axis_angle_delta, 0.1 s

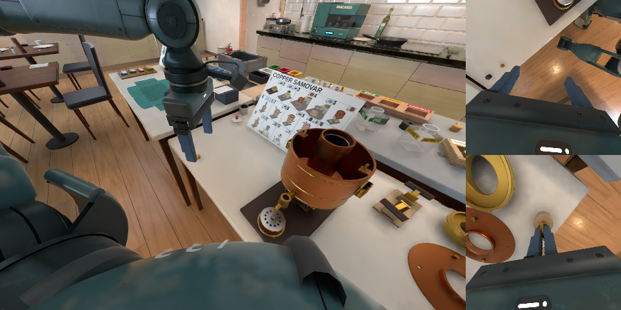R 427 -666 75, 0 0 -100, 26 -97 0, 6. L 330 199 282, 0 0 -100, -99 -15 0, 90. Base. Head 22 45. Camera 105 30 507, 66 26 -70, 37 -93 0

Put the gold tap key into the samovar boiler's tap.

right position: 0.0 0.3 3.7; gripper: 0.0
left position: 0.0 0.0 0.0
